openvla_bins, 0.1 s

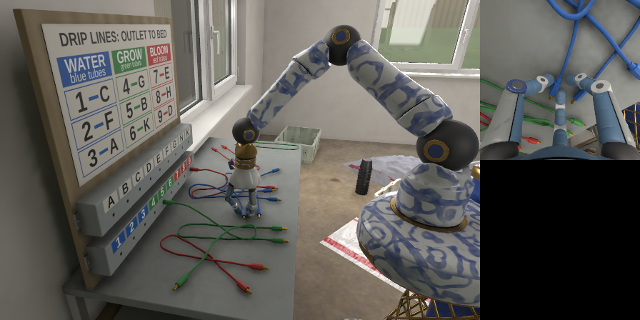R 15 152 933, 0 92 40, 100 2 -4, 23, tips 0 -20 146, 16 10 146, -17 10 146. Base. Camera 529, 0 -92 -40

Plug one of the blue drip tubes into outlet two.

128 128 128 128 128 128 32 128 127 128 127 127 128 128 128 128 128 128 128
